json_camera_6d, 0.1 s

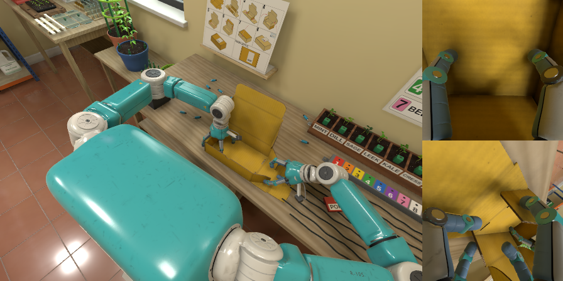R 242 120 792, -56 8 82, -54 -79 -30, 39, tips 0 -26 111, 55 0 125, 0 26 111, -43 0 125. L 32 11 901, -4 60 80, 13 80 -59, 118, tips 0 66 123, 66 0 124, 0 -66 124, -65 0 123. Base. Camera 733, 3 -61 -79
{"right": {"position": [0.242, 0.120, 0.792], "rotation": [-0.625, 0.614, -0.483, -0.541, -0.786, -0.299], "gripper": 0.039, "thumb": [0.000, -0.026, 0.111], "index": [0.055, 0.000, 0.125], "middle": [0.000, 0.026, 0.111], "ring": [-0.043, 0.000, 0.125]}, "left": {"position": [0.032, 0.011, 0.901], "rotation": [0.990, -0.087, 0.109, 0.135, 0.797, -0.589], "gripper": 0.118, "thumb": [0.000, 0.066, 0.123], "index": [0.066, 0.000, 0.124], "middle": [0.000, -0.066, 0.124], "ring": [-0.065, 0.000, 0.123]}, "base": [0.000, 0.000, 0.000]}

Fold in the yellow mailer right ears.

{"right": {"position": [0.242, 0.119, 0.793], "rotation": [-0.624, 0.613, -0.484, -0.541, -0.786, -0.298], "gripper": 0.039, "thumb": [0.000, -0.026, 0.111], "index": [0.053, 0.001, 0.125], "middle": [0.000, 0.026, 0.111], "ring": [-0.040, 0.001, 0.125]}, "left": {"position": [0.030, 0.016, 0.908], "rotation": [0.988, -0.069, 0.137, 0.136, 0.804, -0.579], "gripper": 0.117, "thumb": [0.000, 0.064, 0.124], "index": [0.055, 0.000, 0.126], "middle": [0.000, -0.066, 0.123], "ring": [-0.066, 0.000, 0.123]}, "base": [0.000, 0.000, 0.000]}
